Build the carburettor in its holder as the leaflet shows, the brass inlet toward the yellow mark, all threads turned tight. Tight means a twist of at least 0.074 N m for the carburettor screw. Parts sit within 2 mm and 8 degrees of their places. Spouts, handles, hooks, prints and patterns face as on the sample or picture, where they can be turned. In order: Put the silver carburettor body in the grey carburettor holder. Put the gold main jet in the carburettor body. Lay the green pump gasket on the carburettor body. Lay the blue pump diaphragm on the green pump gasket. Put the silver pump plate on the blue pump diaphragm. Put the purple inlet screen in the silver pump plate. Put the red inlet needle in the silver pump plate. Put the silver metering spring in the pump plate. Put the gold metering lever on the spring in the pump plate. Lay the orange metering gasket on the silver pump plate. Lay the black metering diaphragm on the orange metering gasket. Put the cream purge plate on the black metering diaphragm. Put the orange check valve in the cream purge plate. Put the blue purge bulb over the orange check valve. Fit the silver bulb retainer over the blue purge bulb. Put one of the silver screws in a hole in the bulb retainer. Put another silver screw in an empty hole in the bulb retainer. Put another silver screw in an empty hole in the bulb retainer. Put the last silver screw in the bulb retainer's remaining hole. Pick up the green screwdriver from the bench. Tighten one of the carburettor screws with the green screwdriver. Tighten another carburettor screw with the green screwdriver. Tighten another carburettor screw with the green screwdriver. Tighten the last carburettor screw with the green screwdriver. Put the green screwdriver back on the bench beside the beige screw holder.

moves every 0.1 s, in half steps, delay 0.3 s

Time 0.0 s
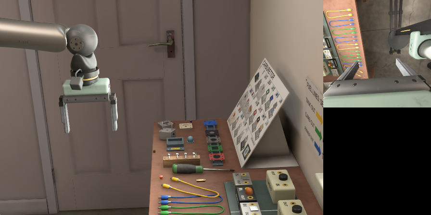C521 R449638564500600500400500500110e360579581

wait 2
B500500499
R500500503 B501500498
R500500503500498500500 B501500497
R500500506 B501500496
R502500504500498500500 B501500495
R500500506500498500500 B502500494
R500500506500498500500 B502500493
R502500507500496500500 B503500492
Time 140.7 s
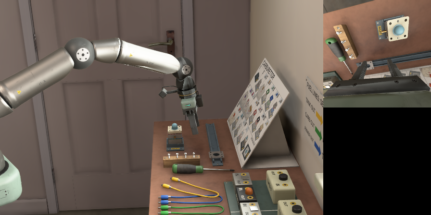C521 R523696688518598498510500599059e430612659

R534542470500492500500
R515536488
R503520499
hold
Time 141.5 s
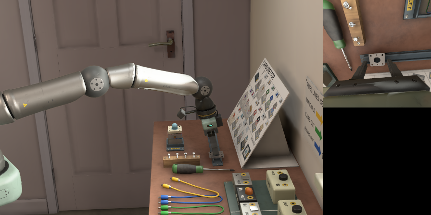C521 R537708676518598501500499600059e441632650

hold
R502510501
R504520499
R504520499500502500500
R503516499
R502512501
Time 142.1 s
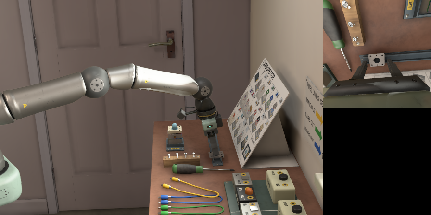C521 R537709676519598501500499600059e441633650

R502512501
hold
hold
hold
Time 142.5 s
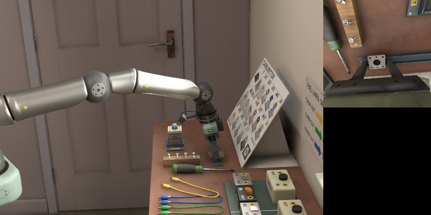C521 R538713676519598500500499600059e442637650

hold
R500500500500500500488
hold
hold
hold
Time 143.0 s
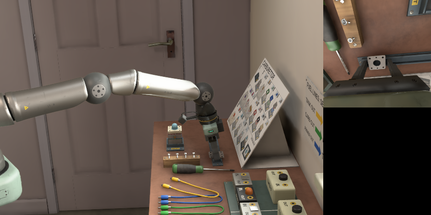C521 R538713676519598500500499600059e442638650

R500500500500500500497
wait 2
R496484501
R488468504
R470458523
R453458543
R442458554
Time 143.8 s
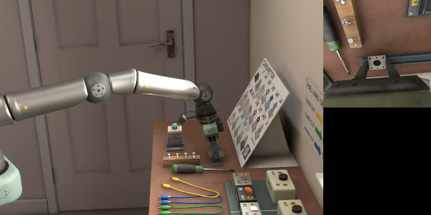C521 R538712676518598500500499600050e442636650

R437460556
R437462556
R439460557
R439460557
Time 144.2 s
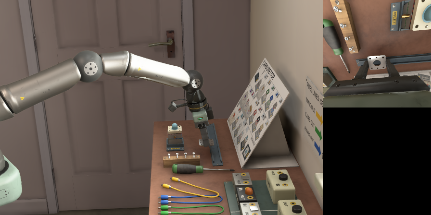C521 R528703684519598501500499600050e436619655

R439462557
R439470557
R446480551
R465502532
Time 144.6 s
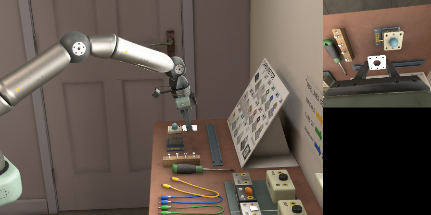C521 R514694697519598501500499600050e426605661

R485522514
R497520503
R499506502
hold
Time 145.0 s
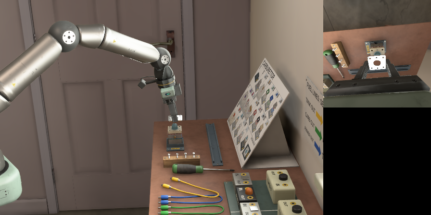C521 R503690707519598500500499600050e419599666

hold
hold
hold
hold
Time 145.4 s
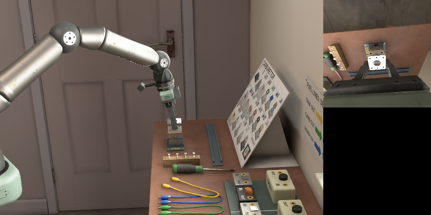C521 R503693708519598500500499600050e419600667

R500516500
R500530500
R500532500
R500524500
R500514500
hold
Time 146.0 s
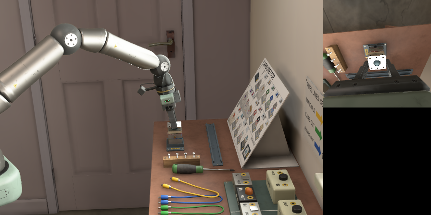C521 R503697708518598500500500600050e419602668

hold
R500502500500500500507
hold
hold
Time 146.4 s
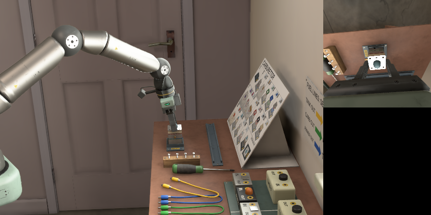C521 R503699708518598500500500600050e420603668

hold
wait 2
R501482498
R500464494
R496454471499492504500
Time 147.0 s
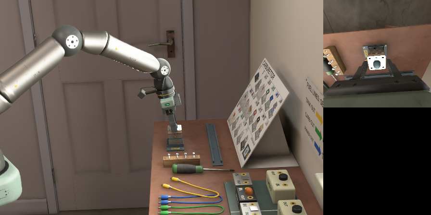C521 R503700708518598500500500600057e420603668

R491458443497484508461
R489484424499480510500
R487514412498476512500
R486530408498474512500
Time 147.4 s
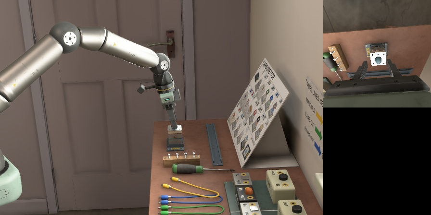C521 R502693705517598500498500600057e419599665

R486530410498474512500
R487532411498476512500
R488530415498478512500
R489522435497482509500
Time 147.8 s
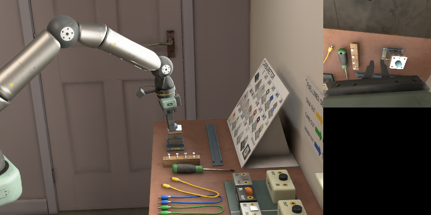C521 R499694686509600501480500598018e421592654

R492514457498488506500
R497508480
hold
hold
